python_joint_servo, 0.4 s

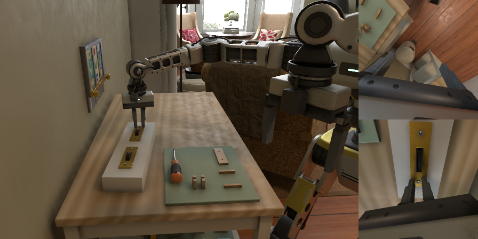R joints 93 70 -106 57 -81 79 -82, 441 -583 68, 0 0 -100, 93 -38 0, 17. L joints 104 19 -86 83 -77 100 -114, 463 51 249, 0 0 -100, 0 100 0, 110. Torso joints 336. Base. Camera 878 272 483, -54 -75 -39, -81 59 0
right.servo_j([1.614, 1.219, -1.854, 0.989, -1.421, 1.375, -1.433])
right.gripper.move(0.017)
left.servo_j([1.823, 0.333, -1.500, 1.449, -1.350, 1.749, -1.996])
left.gripper.move(0.110)
torso.move(0.336)
base.move(0.000, 0.000, 0.000)

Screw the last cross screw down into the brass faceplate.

right.servo_j([1.598, 1.220, -1.829, 0.989, -1.432, 1.381, -1.818])
right.gripper.move(0.000)
